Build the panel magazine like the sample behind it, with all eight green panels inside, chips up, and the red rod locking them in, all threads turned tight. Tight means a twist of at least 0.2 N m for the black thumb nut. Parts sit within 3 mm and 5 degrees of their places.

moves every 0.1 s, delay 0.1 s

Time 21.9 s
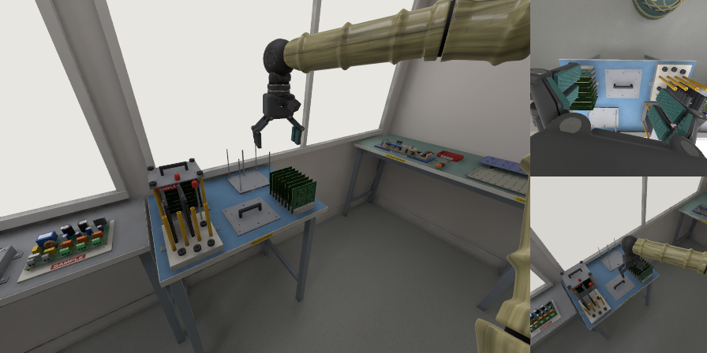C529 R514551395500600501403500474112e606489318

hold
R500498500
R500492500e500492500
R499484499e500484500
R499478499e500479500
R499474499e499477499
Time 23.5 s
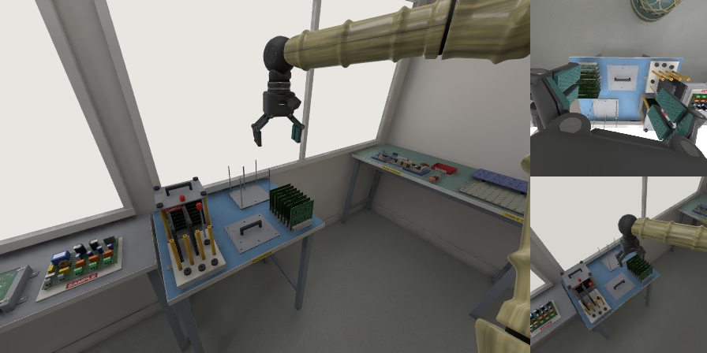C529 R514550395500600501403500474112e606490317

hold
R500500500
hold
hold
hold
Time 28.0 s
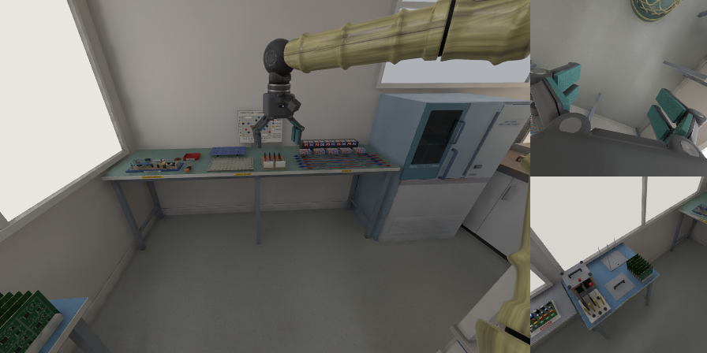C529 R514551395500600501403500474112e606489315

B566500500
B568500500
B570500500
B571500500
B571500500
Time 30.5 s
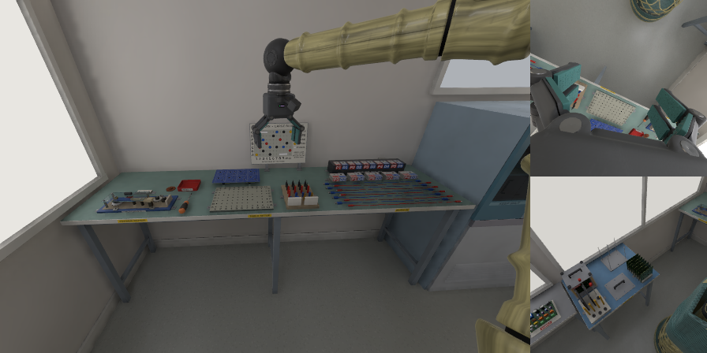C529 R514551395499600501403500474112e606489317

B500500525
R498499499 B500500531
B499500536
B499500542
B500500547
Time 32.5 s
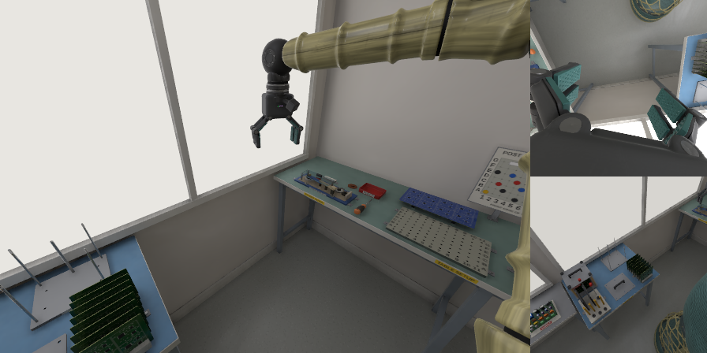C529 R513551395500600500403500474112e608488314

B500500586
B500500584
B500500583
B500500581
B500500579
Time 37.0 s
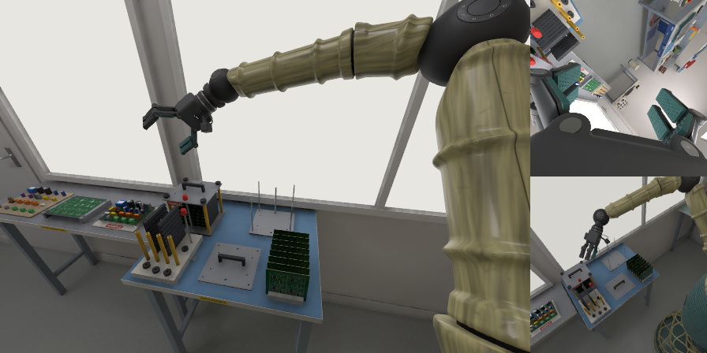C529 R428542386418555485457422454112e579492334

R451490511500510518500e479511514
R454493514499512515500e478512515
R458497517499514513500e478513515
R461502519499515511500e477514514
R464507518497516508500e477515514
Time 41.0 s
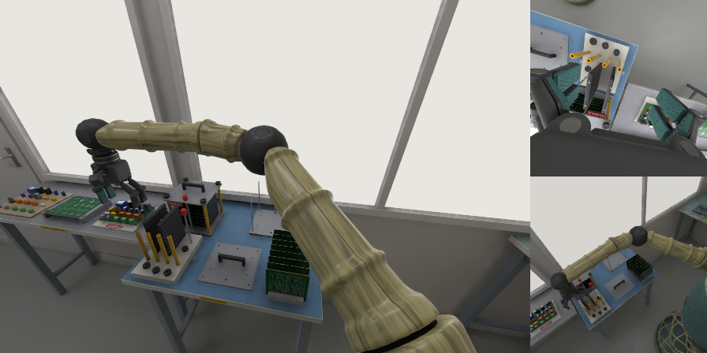C529 R387597383500600500402500520112e503542355

R500495500
R500493500
R500505499
R500522499500500500460
R500538500500500500460
R500543500500500501460
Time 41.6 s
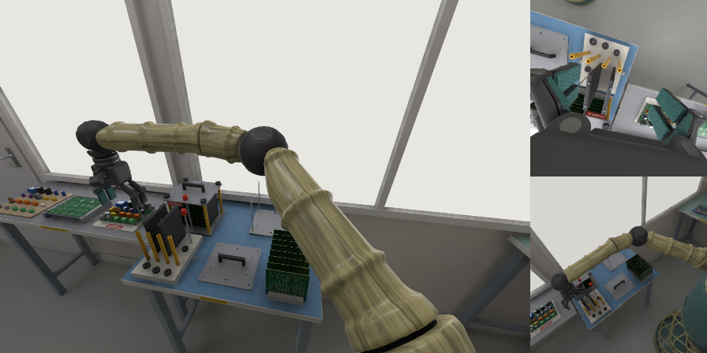C529 R387600383500600500402500520110e503544356

R500534499500499500460
R500520500501500500460
R500508499501500500476
R500502499
hold
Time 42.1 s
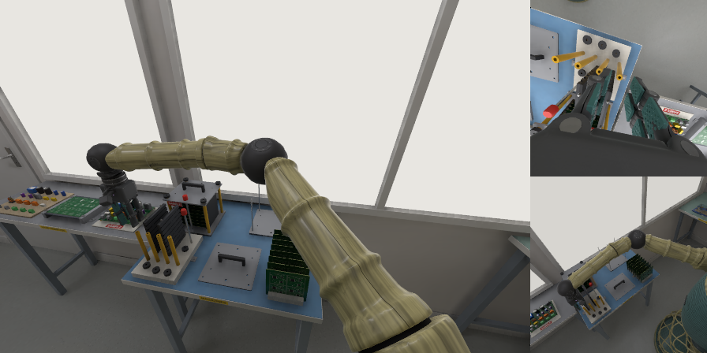C529 R387615383500600501402500519033e504551358

hold
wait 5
R499506499
R499513499
R499519499
R499521500
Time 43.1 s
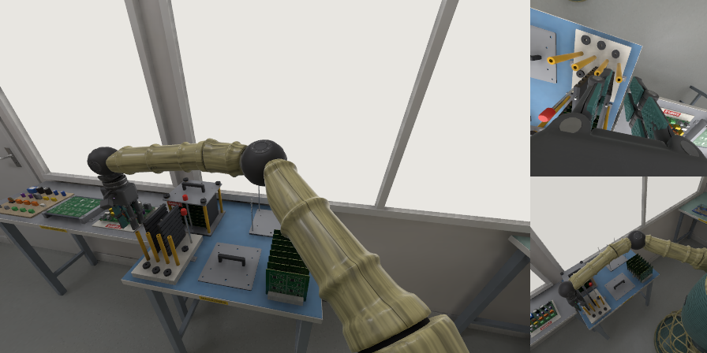C529 R386618383500600501402500519033e504552358

R500521499
R500520499
R500517500
R500513500
R500506500
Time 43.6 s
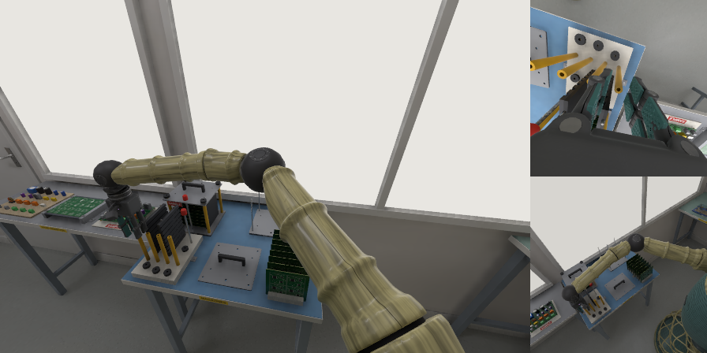C529 R386629383500600501402500519033e503557359

hold
R500499500
R500500500500500500468
hold
hold
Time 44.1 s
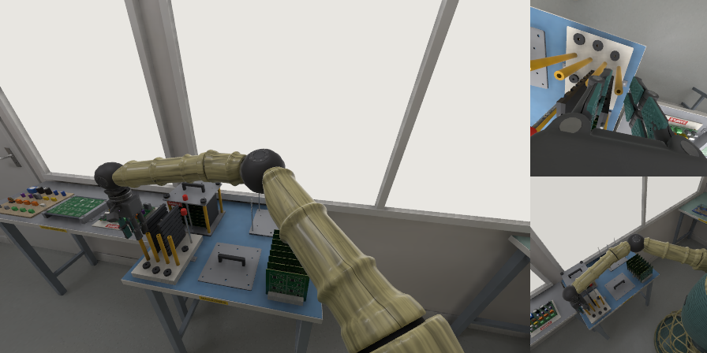C529 R386630383500600501402500519033e503558360

hold
hold
hold
hold
hold
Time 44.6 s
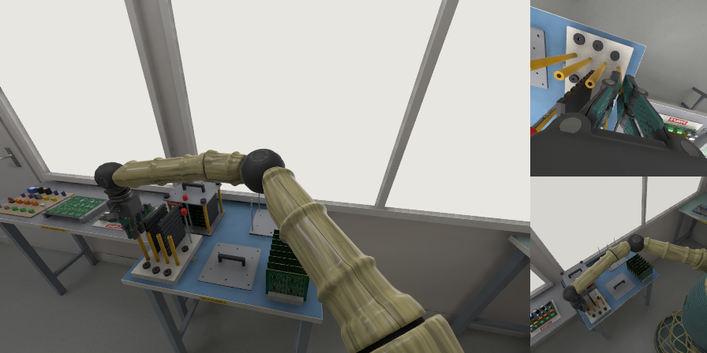C529 R386630383500600501402500519007e503558360

hold
hold
R500490500
R500478500
R500463500
R500451499
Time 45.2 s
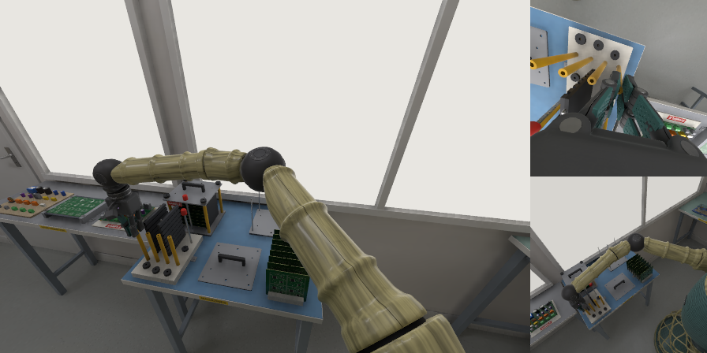C529 R386626383500600501402500519007e503556359

R500442500
R500438500
R500437500
R501437501500501500500
R510442507500503500500
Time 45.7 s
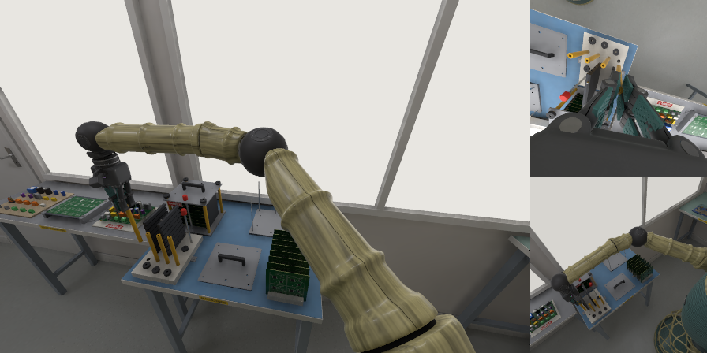C529 R386596383500600501402500519007e503542355

R522450516500506500500
R537468527500509500500
R546485534500512500500
R550494538499514500500
R551497538499514500500e541495511
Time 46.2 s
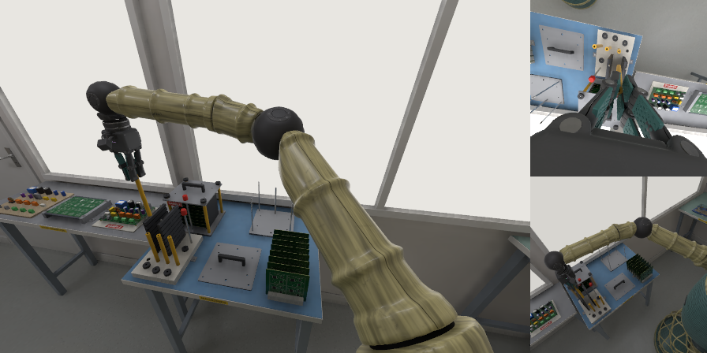C529 R400574393500600501405499532007e514532356

R551497537500513499500
R551496536500513499500
R551496537500514500500
R552497538500514500500
R552497538500514499500
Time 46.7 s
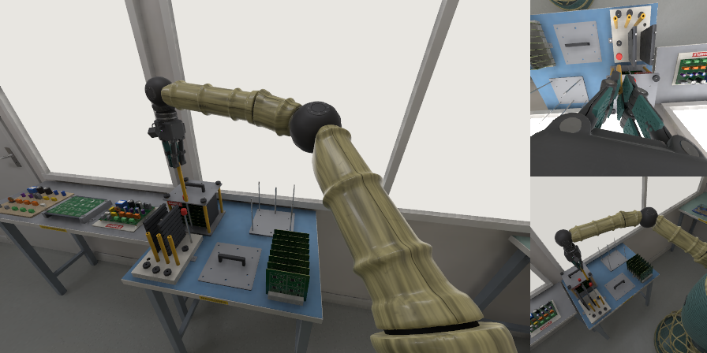C529 R428572413500600500417500555007e535530361

R550496537500514499500
R548496536501513500500
R549496536501513500500
R551497537500514499500
R551497537500514499500
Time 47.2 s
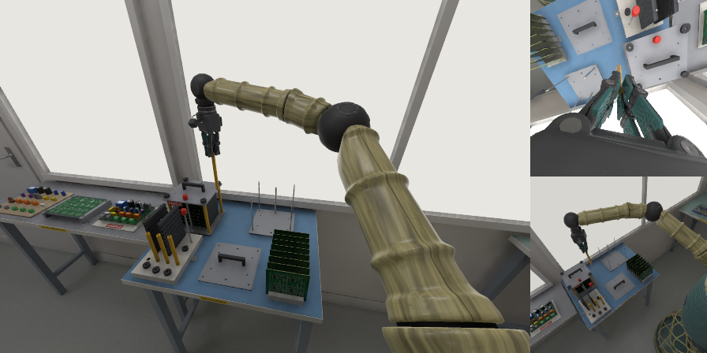C529 R455570433500600500433500574007e551531362

R550497537500514499500
R550496537501514500500
R550496536501513500500
R549498535501513500500
R540504529500511499500
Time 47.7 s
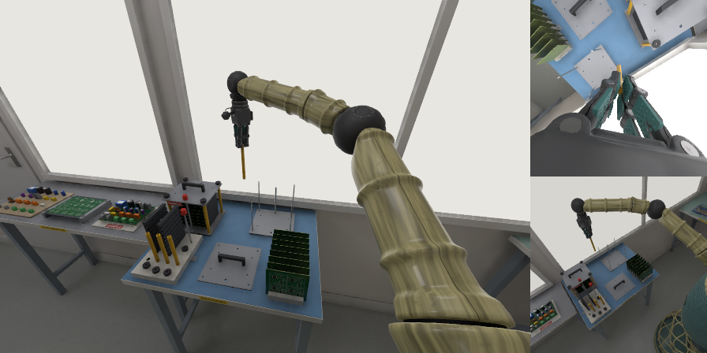C529 R483569453500600500454500589007e560533363

R529511522500508499500
R514516512
R504517503
R500510499
hold
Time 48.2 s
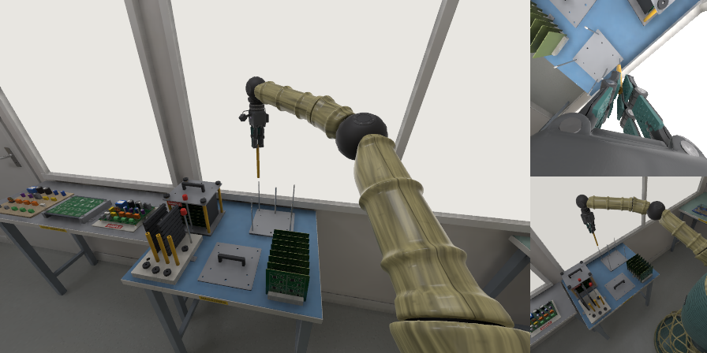C529 R497575462500600500466500594007e563538365

R498499499500501500500
hold
R499500499500500500500
hold
hold
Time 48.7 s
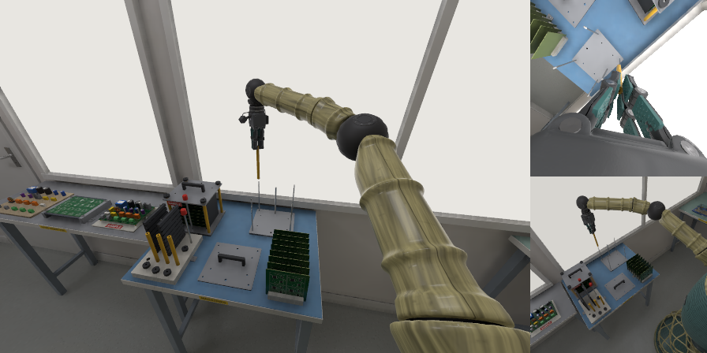C529 R497576462500600500466500594007e564538365

hold
hold
hold
R499499499
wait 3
R500504502
R501509504
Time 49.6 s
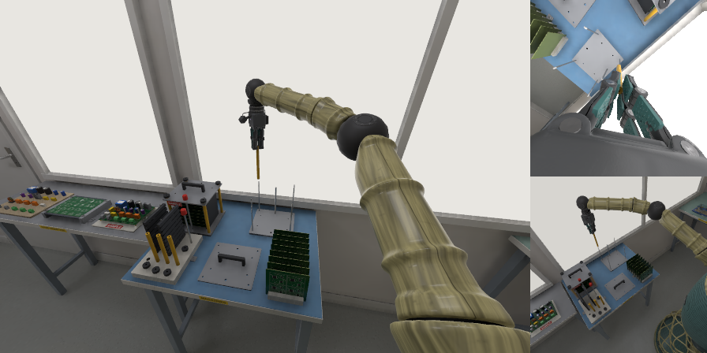C529 R496576462500600500466500594007e564538365

R500511504
R500509502
R500506500
R500504500
R500504500
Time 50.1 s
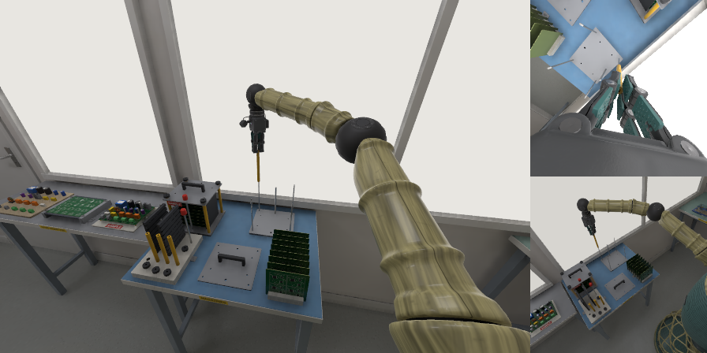C529 R497580464500600500466500594007e564540366

R499504500
hold
hold
R500499499
hold
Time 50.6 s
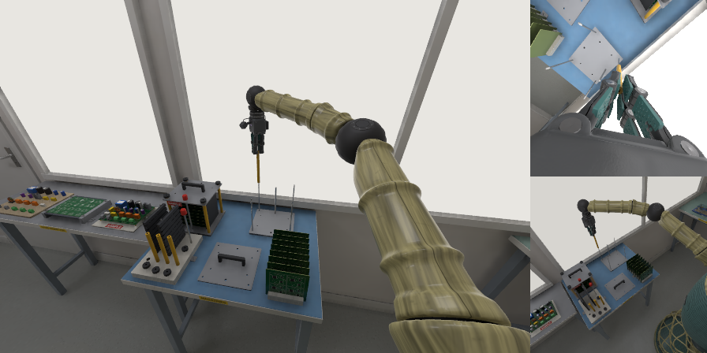C529 R497582464500600500466500594007e564541366

hold
R500503500
R499507499
R499509499
R500508500
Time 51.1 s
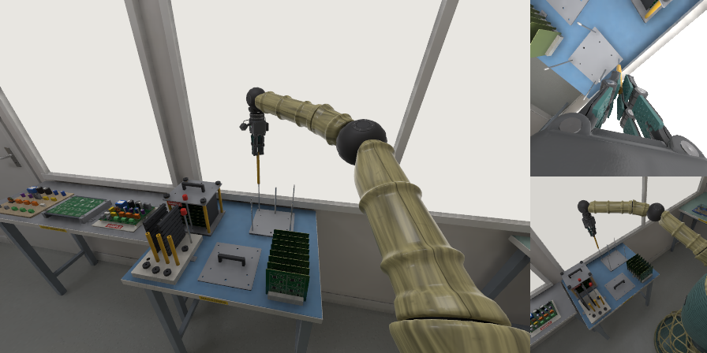C529 R497584464500600500466500594007e565542366

R500505500
R500504499
hold
hold
hold
hold
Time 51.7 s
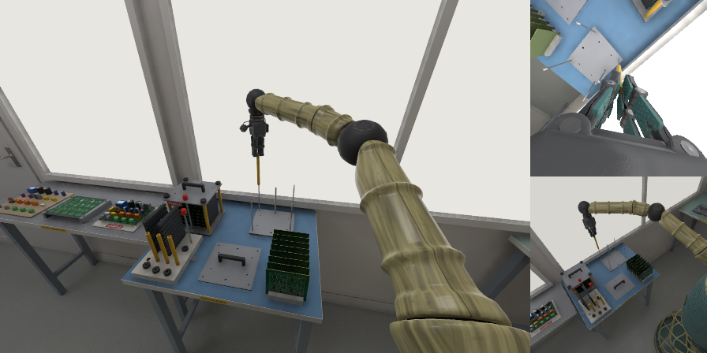C529 R497585464500600500466500594007e565542366

hold
R499502501
R498500501
R500500500
R503500499
R503499500
R500499501
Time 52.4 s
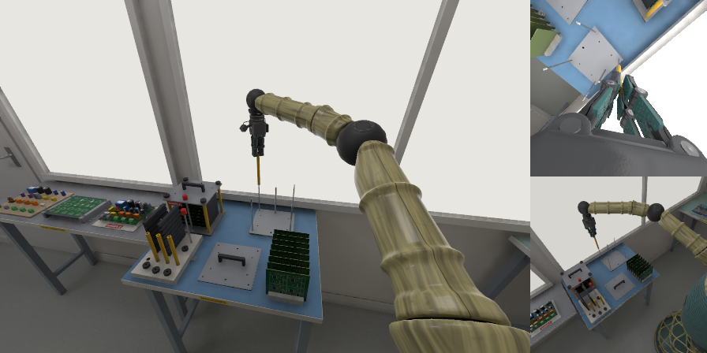C529 R497585464500600500466500594007e565542366

R497500499
R497500496
R499499497
R501499500
R500502501
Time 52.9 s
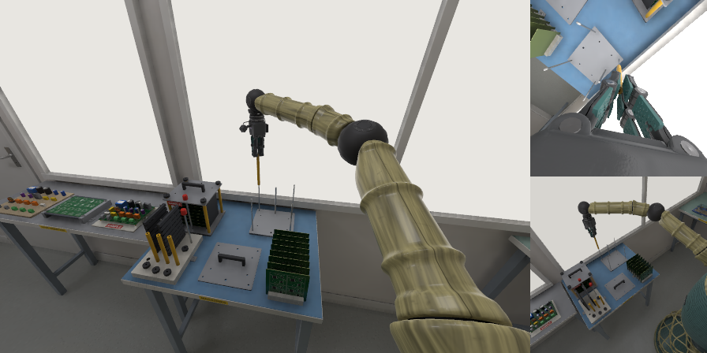C529 R497585464500600500466500594007e565542366

R499504501
hold
hold
hold
R500508499
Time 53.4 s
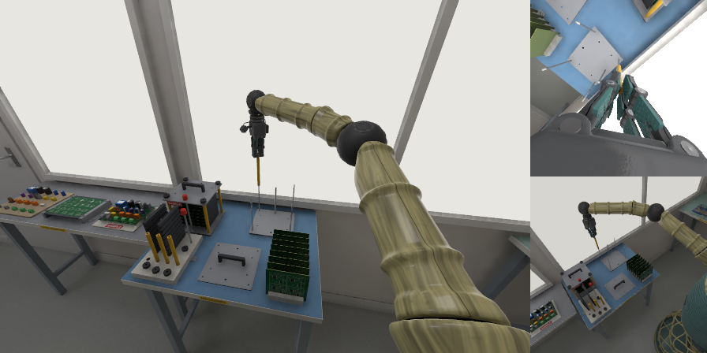C529 R497586464500600500466500594007e565543366

R500519499
R500532500
R500540500
R499546499
R499547499
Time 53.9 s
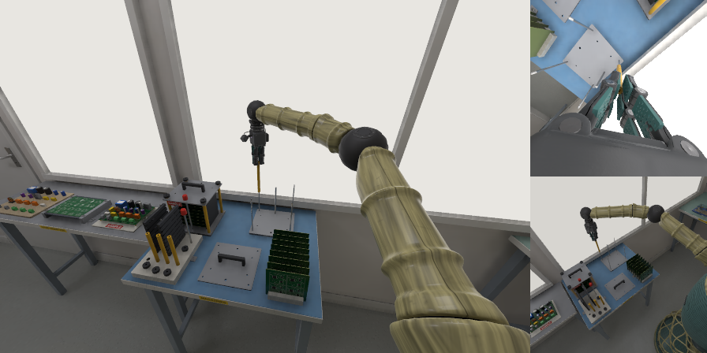C529 R497598464500600500466500594007e568548368

R499546499
R499545499
R499537499
R499529498
R499517498
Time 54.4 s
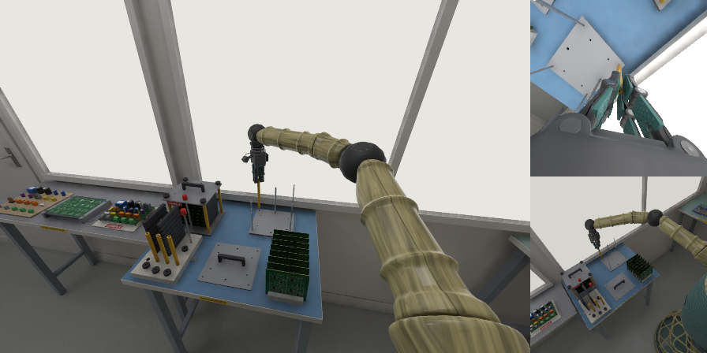C529 R497622464500600500466500594007e571558370

R499510498
hold
R499501498
hold
hold
R499501498500500500521
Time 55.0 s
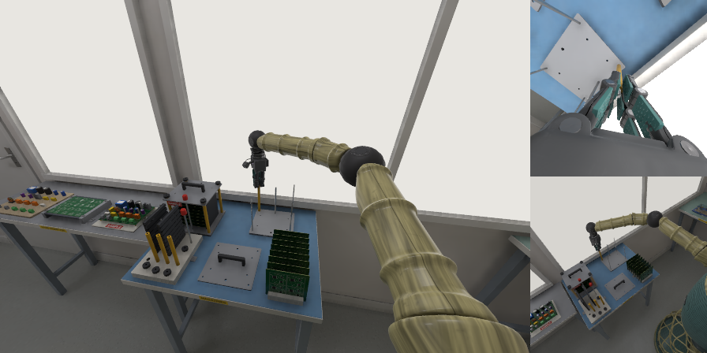C529 R497628464500600500466500594007e571560370

hold
hold
hold
hold
hold
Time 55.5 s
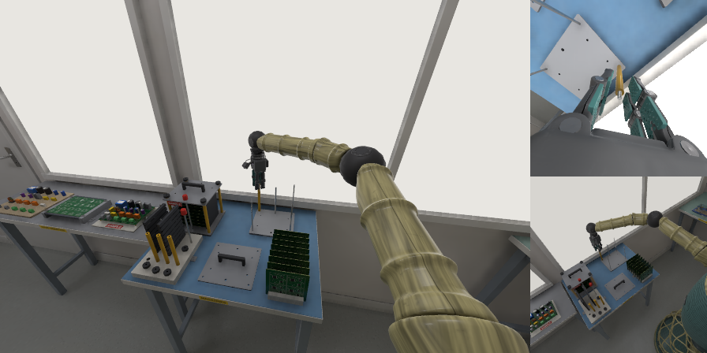C529 R497628464500600500466500594028e572561370

R499494500
R499486500
R497476497500499500500
R492469493500497500500
R481469484500494500504
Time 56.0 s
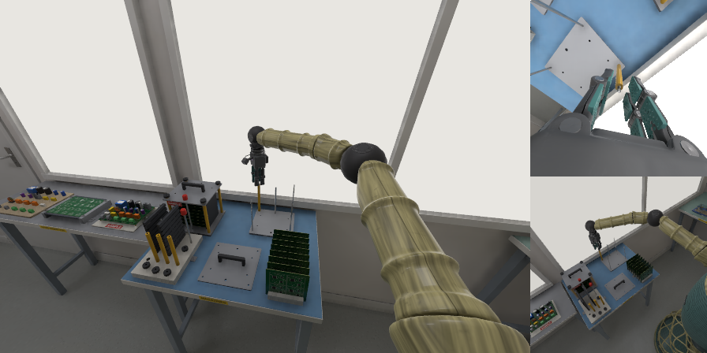C529 R496621463500600500465500594028e571558370

R468476473500491500500
R458487464499488499500
R454494461499487499500
R453498461500486500500
R454499460500486501500
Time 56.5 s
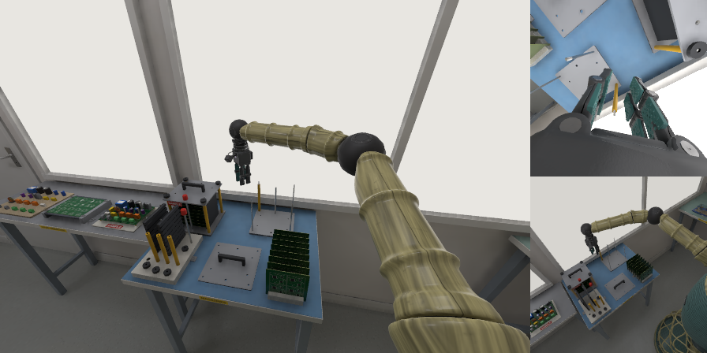C529 R477612447501600500448500585032e568551368

R453499459499486501500
R452498460499486500500
R451498460500486500500
R452498460500486500500
R454498460500486501500
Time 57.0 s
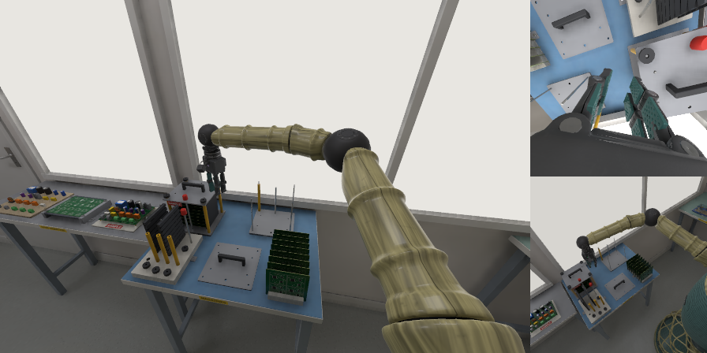C529 R451612426500600501427500568032e558548368

R454499461499486501500
R453499460499486500500
R452499460500486500500
R452498460500486500500
R454498460500486500500
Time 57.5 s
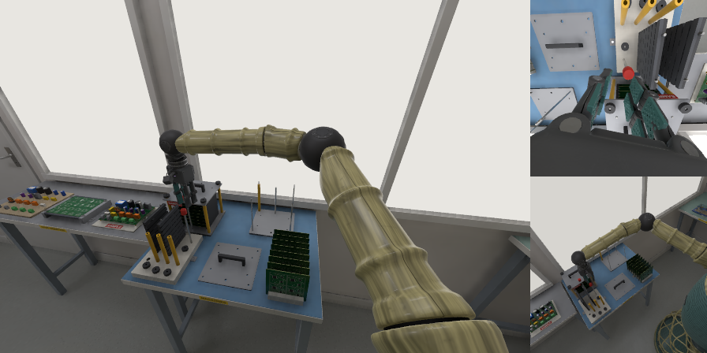C529 R426611405500600501412500547032e541546367

R453498460500486501500
R453499460500486501500
R457502463499487500500
R464506469499490500500
R476511479500493501500
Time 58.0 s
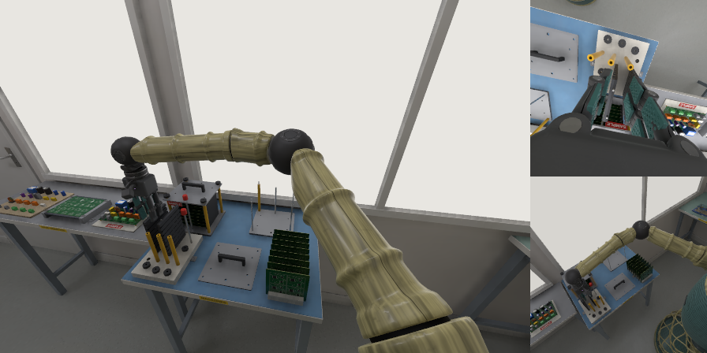C529 R401611384501600500403501523032e521546363

R490515491
R499513498
R500507500
hold
hold
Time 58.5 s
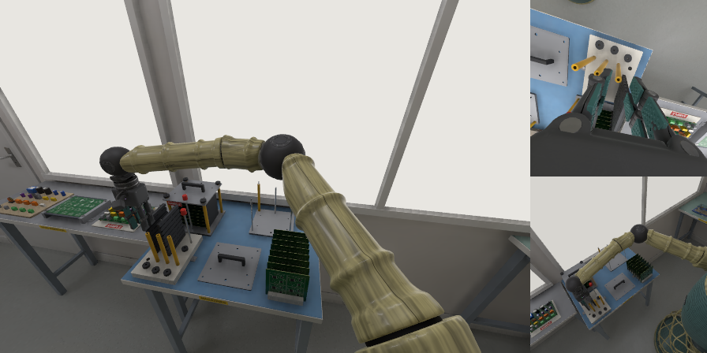C529 R397617380500600500402500519032e515550362

hold
hold
R501500501
R501500501
hold
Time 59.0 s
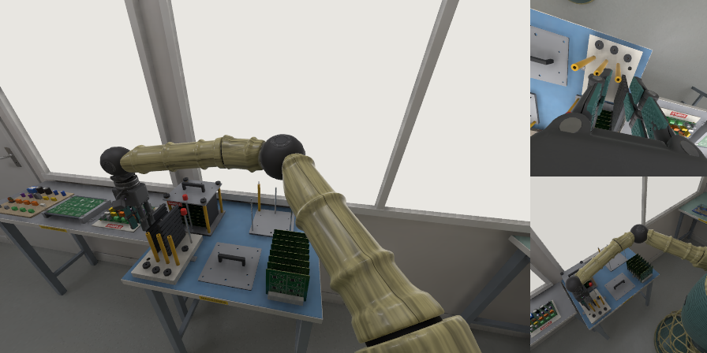C529 R397617381500600500402500519032e515550362

hold
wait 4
R500507499
R500515499
R500521499
R500523500
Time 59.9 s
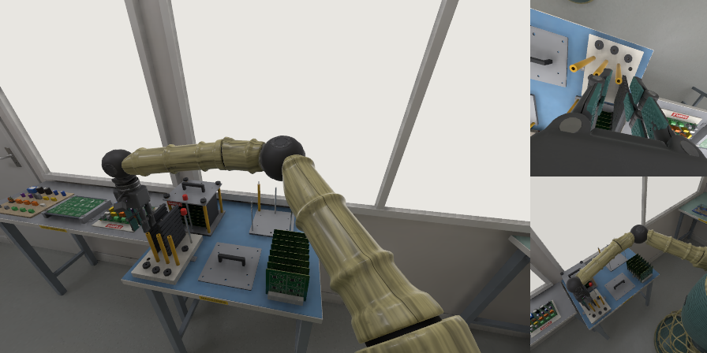C529 R397620381500600500402500519032e515551363

R500521499
R500516499
R500508499
R500503500
R500500500
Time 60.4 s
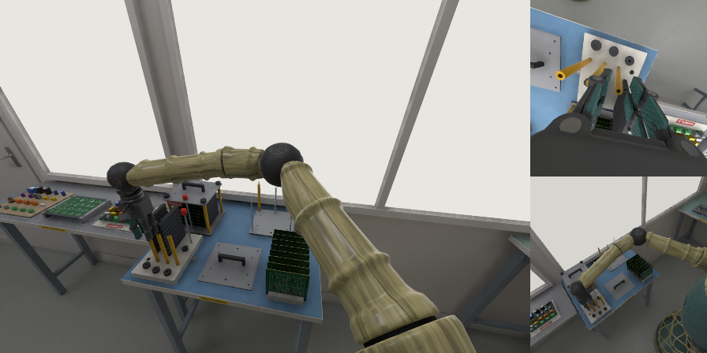C529 R397629381500600500402500519032e515556364

R500500500500500500468
hold
hold
hold
hold
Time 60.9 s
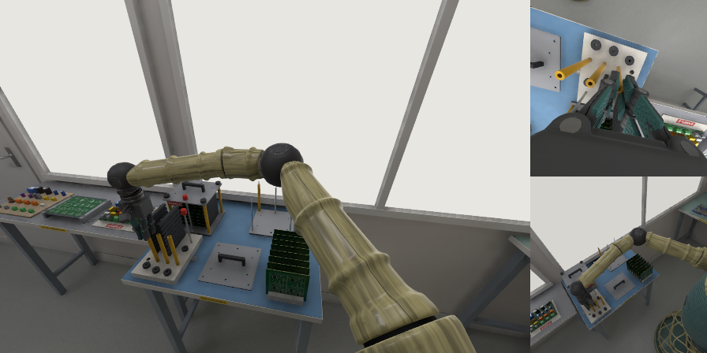C529 R397629381500600500402500519010e515556364

hold
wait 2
R500490500
R500479500
R500463500
R500452499
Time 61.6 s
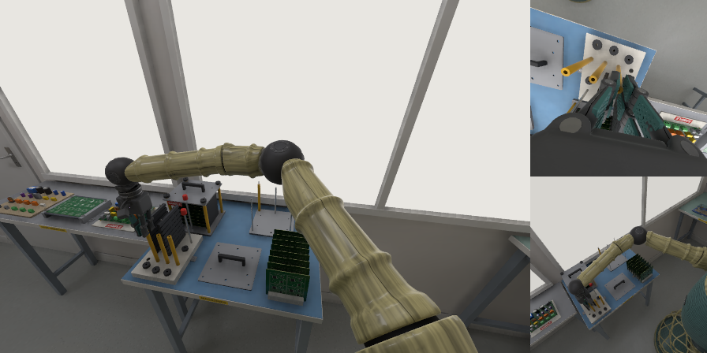C529 R397624381500600500402500519008e515554363

R500442500
R500439500
R500437500
R502439501
R512443507500502500500
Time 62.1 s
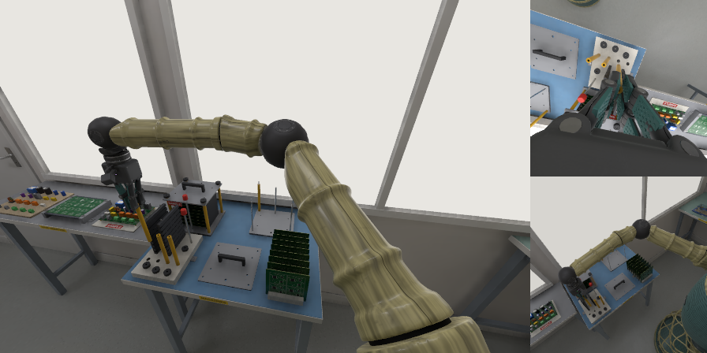C529 R397592381499600500402499519007e516540359

R525452514500505499500
R540470522500508500500
R550486527500511500500
R555496529499512500500
R555497530499511499500
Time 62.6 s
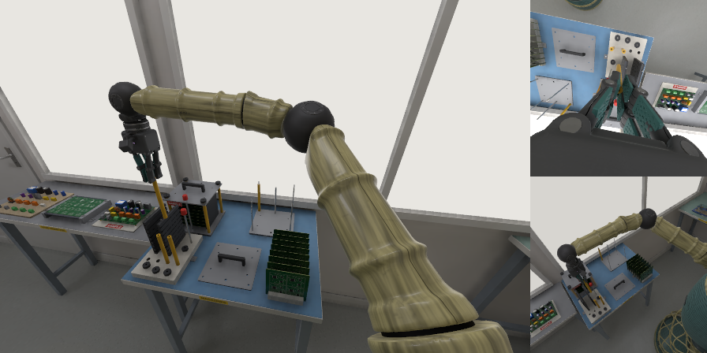C529 R415575390499600501405499532007e529530359

R555498529500511499500
R555498529500512499500
R556497529500512500500
R556497530500511500500
R556498530500511499500
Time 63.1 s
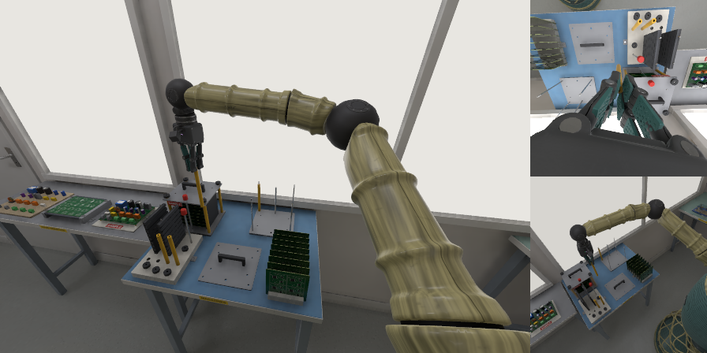C529 R446573406499600500414499552007e554530362

R554498529500512499500
R554497529500511499500
R555497529500511500500
R555497529500512500500
R554497529500512499500
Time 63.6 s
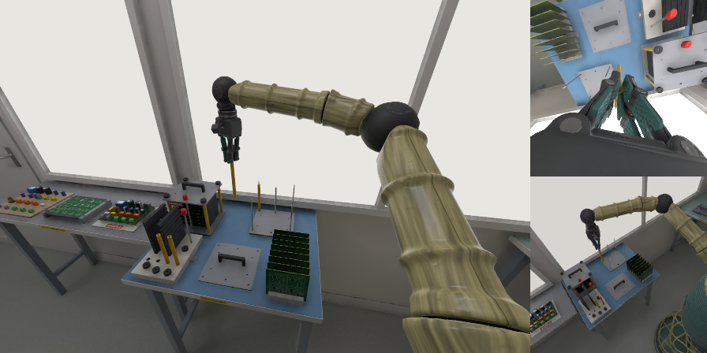C529 R476572422499600500427500569007e576531361

R554497529500511499500
R554498529501511499500
R555498529501511500500
R556497529500512500500
R555497529500512499500
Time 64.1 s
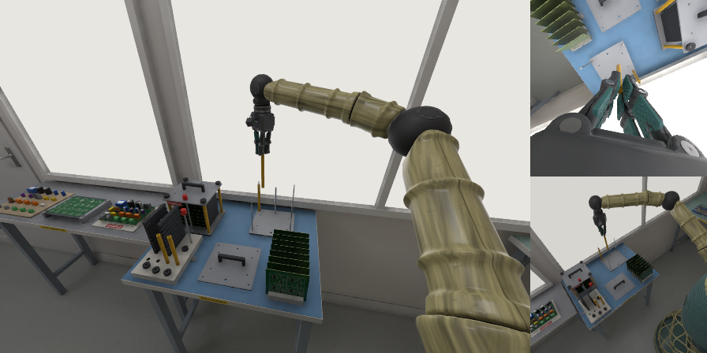C529 R505571437499600500443500582007e592533357

R554497529500511499500
R554497529501511499500
R552498528501511499500
R543505522501509500500
R531512516500506500500
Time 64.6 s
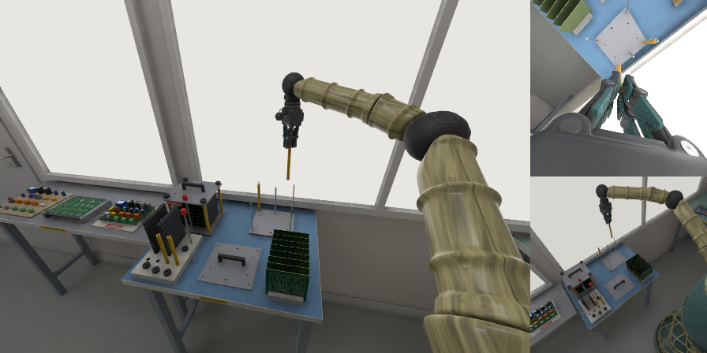C529 R535570453500600500462500592007e600535355

R515516508500503499500
R504516502
R499509499
R499502499
hold
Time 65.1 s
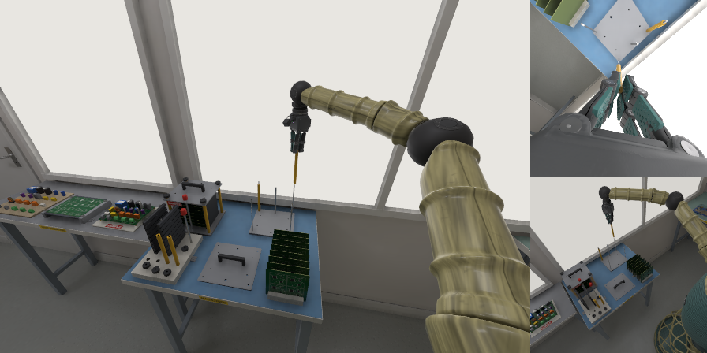C529 R541577456500600500466500594007e604538355

hold
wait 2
R498499499
R497499498
hold
hold
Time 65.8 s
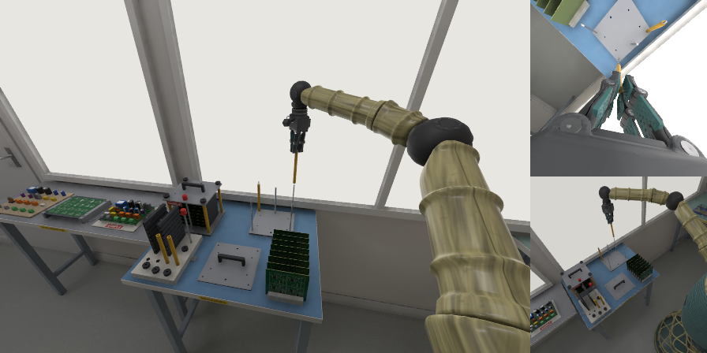C529 R540577455500600500466500594007e604538355

hold
hold
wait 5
R500503500
R501507500
R501508500
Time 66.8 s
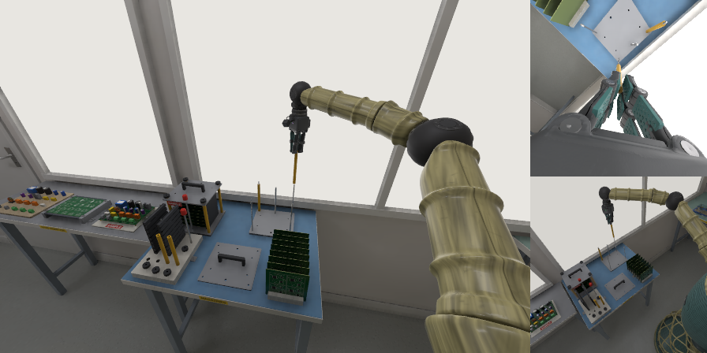C529 R541578456500600500466500594007e604538355

R500505500
R499504499
R499503499
hold
hold
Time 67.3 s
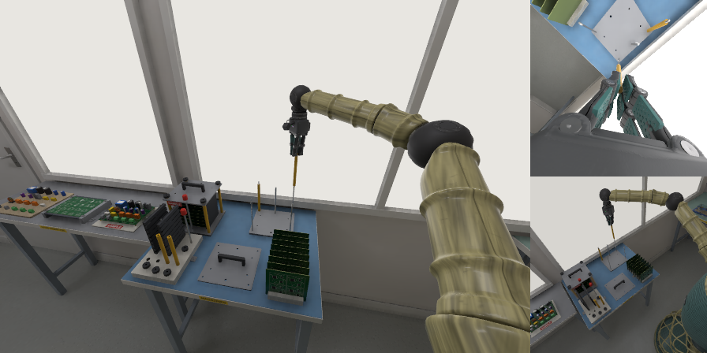C529 R541581456500600500466500594007e605540355

R499500500
hold
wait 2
R500503499
R500507499
R500509499
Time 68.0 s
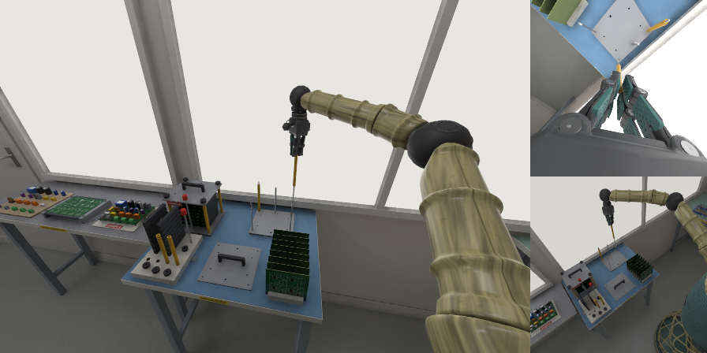C529 R541582456500600500466500594007e605540355

R499508499
R499505499
hold
hold
hold
